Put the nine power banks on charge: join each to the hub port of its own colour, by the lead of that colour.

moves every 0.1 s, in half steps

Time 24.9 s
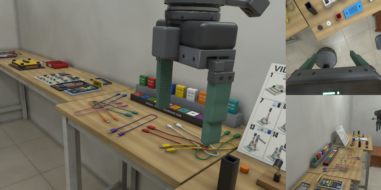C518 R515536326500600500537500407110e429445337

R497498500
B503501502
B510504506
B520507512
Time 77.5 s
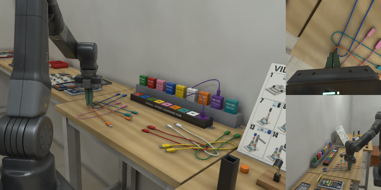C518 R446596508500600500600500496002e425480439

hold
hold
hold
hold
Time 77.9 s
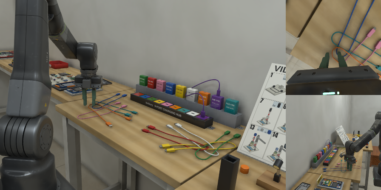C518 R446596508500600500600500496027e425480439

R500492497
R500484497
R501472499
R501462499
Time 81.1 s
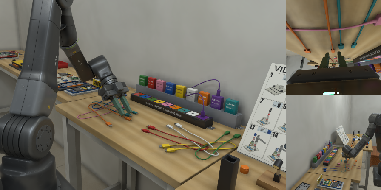C518 R490594477551571451569500573027e433485450

R513514485
R505514491
R501512496
R500510500
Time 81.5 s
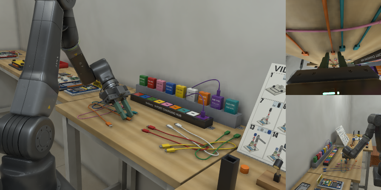C518 R491597476551571452569500573027e434486451

R500508500
hold
hold
R500502497501500501473
hold
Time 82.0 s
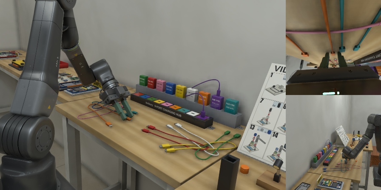C518 R491597476551571452569500573027e435486452

hold
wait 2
R500500497
hold
hold
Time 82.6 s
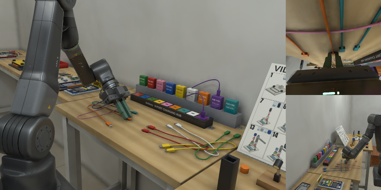C518 R491597476551571452569500573011e434486451

R500494497
R500486497
R501474499
R503466500501502499500
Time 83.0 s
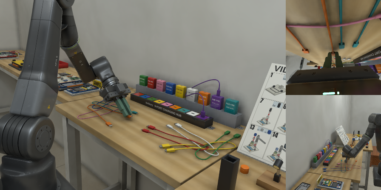C518 R491593476551571452569500573011e434485449

R511462502511508499500
R520460505525514499500
R533462505537522501500
R542466511544528502500
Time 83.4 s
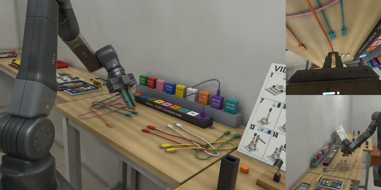C518 R496585477545580461578486562011e434481440

R550472513547534502500
R555472514548536500500
R559472515550536502500
R562472515551536500500
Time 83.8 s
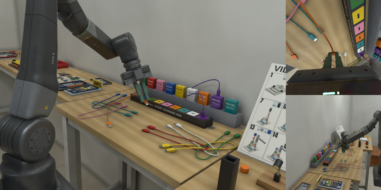C518 R509579481536592482591470530011e437479432

R564472515550536499500
R569472516547536499500
R572472519547536499500
R575472519550536499500
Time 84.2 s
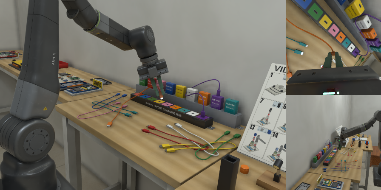C518 R524574485535594506594466493011e440478428

R577472519550536499500
R582472517548536498500
R583472518547538499500
R586472518550538499500
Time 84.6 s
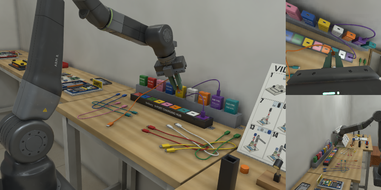C518 R542568489540587529586475456011e446479427

R590472519550536499500
R590476519548534498500
R585482520544532499500
R573490517537526501500
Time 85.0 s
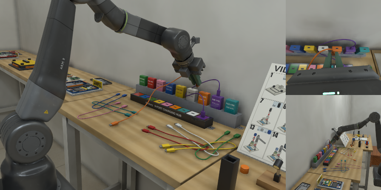C518 R561563493549574545572495430011e454482429

R556502516523516499500
R537510512510508498500
R519510506503504500500
R504506501
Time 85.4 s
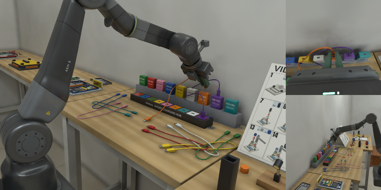C518 R569565496552571548567500426011e461485432

R499502499
R496502499
hold
R499500499
hold
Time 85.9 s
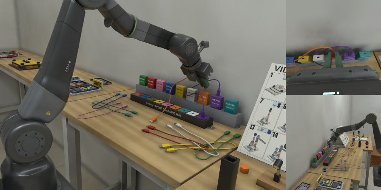C518 R569566495552571548567500426011e461485432

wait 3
R497498500
R494498500
hold
hold
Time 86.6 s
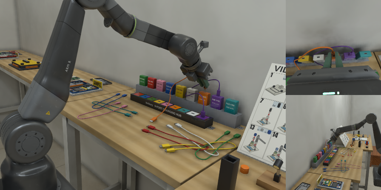C518 R568566496552571548567500426011e461485432

hold
R499504499
R497510500
R497512500
R497510500
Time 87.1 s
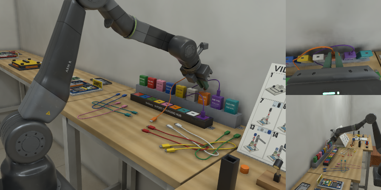C518 R568568496552571548567500426011e461486433

R499510499
R499512499
R499514499
R497518500
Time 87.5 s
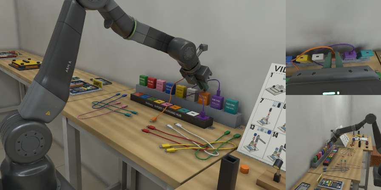C518 R568569496553570548567500426011e462486433

R497522500
R497528500
R499532501
R497528500
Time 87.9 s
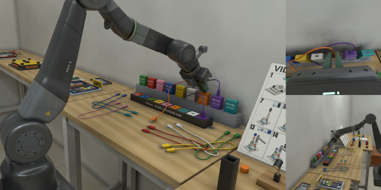C518 R568570496554569548567500426011e462486433

hold
hold
R497516500
R497504500
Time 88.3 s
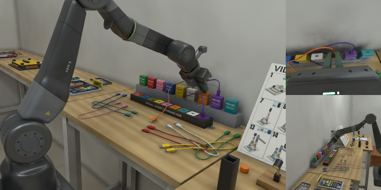C518 R568570496554569549567500426011e462486433

R499502501
hold
hold
R497502500499500501519
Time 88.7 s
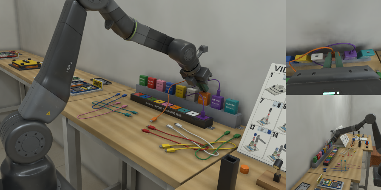C518 R568570496553570548567500426011e462486433

hold
hold
hold
hold
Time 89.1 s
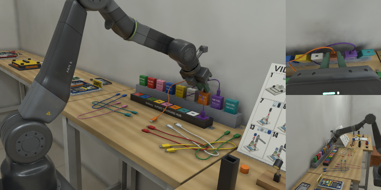C518 R568571496552571547567500426030e462486434

hold
R497496497
R493490493
R487484488
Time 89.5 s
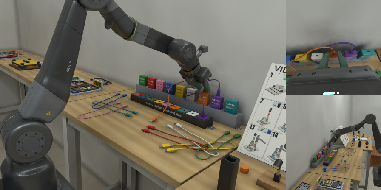C518 R568570495552571547567500426030e461486433

R479472481
R470460473
R463450466
R457448464499498501500
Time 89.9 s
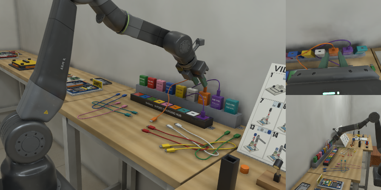C518 R562562490552571547567500426030e454482427

R446466467492496512500
R436486475481492524500
R434510484469490534500
R436526491461488540500
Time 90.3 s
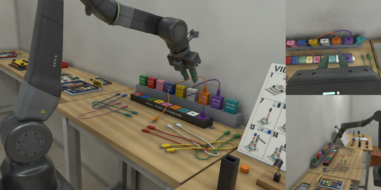C518 R549559484538583540571501429030e448479423

R440536495457488542500
R443538494457488542500
R446540494454490542500
R446538494453492541500
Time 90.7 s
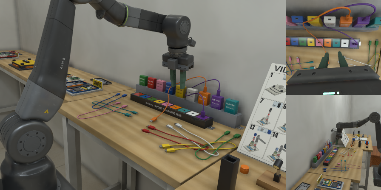C518 R537567483508599512576502435030e455483432

R449538494453492541500
R451538491452494538500
R454538491451494536500
R457536491452496535500
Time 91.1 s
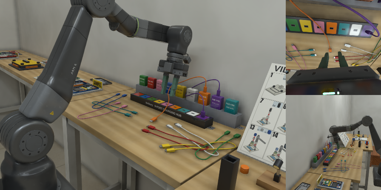C518 R527575481480595476579501438030e465492446

R461534492455496532500
R470532492462498527500
R475532491474498520500
R482532490485498514500
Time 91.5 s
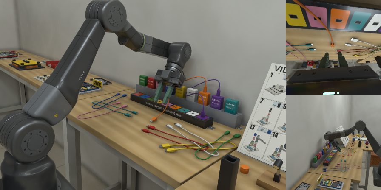C518 R520582480463579451580500440030e472502458

R490522493
R497512497499500501500
R499506499
hold
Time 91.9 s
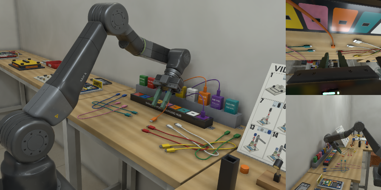C518 R519586479461577449580500440030e473504459

hold
hold
R494508492500504500500
R488518486500508500500
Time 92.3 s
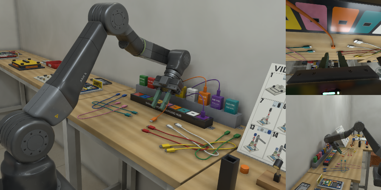C518 R518587478460576449579500439030e473504459

R486526482500508500500
R488530481500508500500
R489532485500508500500
R492528490
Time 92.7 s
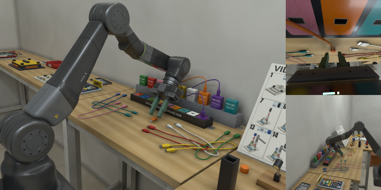C518 R516594475457576452575500434030e474504458

R497518494501502499500
R497508497
R499502499
hold
hold
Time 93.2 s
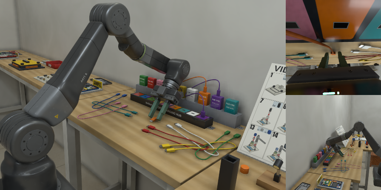C518 R516596475457577452575500434030e474504458

R499500499
hold
hold
R499498499500500500484
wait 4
